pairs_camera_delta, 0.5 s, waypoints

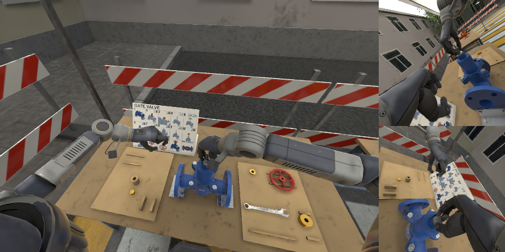R 67 131 561, 0 71 71, -64 -54 54, 14, tips 15 32 125, 24 61 125, 6 60 125, -10 40 66, -21 39 60. L -124 93 642, 44 57 69, -87 45 19, 13, tips 18 -27 107, 17 -67 107, 6 -43 74, -10 -40 66, -22 -39 59. Base. Camera 1515, 0 -71 -70

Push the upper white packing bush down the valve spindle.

R: position x=+1 y=+6 z=+6 rotation rx=-0.2 ry=+0.1 rz=-0.1 grip=+1 thumb thumb_x=+0 thumb_y=+0 thumb_z=+0 index index_x=-1 index_y=+0 index_z=+0 middle middle_x=+0 middle_y=+1 middle_z=+1 ring ring_x=+0 ring_y=+0 ring_z=+0 little little_x=+0 little_y=+0 little_z=+0 | L: position x=+1 y=+0 z=+0 rotation rx=-0.2 ry=-0.6 rz=-0.1 grip=+1 thumb thumb_x=+0 thumb_y=+0 thumb_z=+0 index index_x=+0 index_y=+0 index_z=+0 middle middle_x=+0 middle_y=+0 middle_z=+0 ring ring_x=+0 ring_y=+0 ring_z=+0 little little_x=+1 little_y=+0 little_z=-1 | base forward=+0 left=+0 turn_left=+0.0
